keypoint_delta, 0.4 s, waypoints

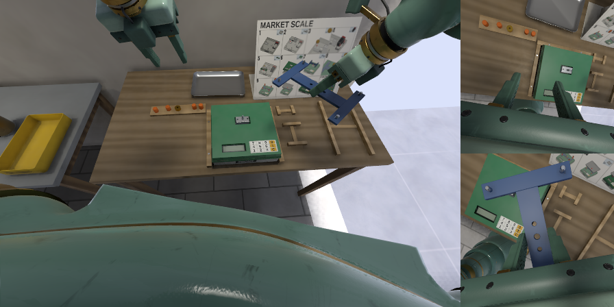R 232 279 330, -25 93 28, 74 0 68, 34. L -137 212 346, 9 94 34, 99 -11 3, 54. Base. Camera 568, 0 90 45, 100 0 0

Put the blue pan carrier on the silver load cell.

R417490480515500499457500461 L501499502499501498499500497 B500500500
